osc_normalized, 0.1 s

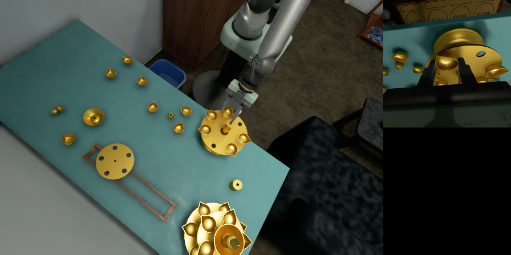R 516 175 114, 45 0 -89, 2 100 0, 41. Camera 968 186 808, -39 -12 -91, -58 80 15

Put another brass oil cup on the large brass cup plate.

[-0.001, 0.000, -0.004, 0.000, 0.000, 0.000, 0.43]
